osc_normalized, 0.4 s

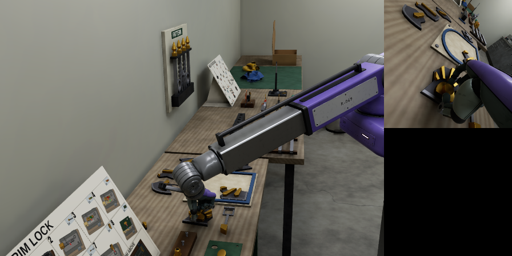R 693 113 15, -1 -2 -100, -46 -89 2, 1, tips 18 32 105, 21 65 105, 7 31 71, -8 28 66, -16 31 56. Base. Camera 810 1298 716, -9 -94 -32, -99 10 -4

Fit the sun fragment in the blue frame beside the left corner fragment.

[0.001, -0.002, 0.069, 0.000, 0.000, 0.000, 1.00, 0.000, 0.000, 0.000, 0.000, 0.000, 0.000, 0.000, 0.000, 0.000, 0.000, 0.000, 0.000, 0.000, 0.000, 0.000, 0.000, 0.000, 0.000]
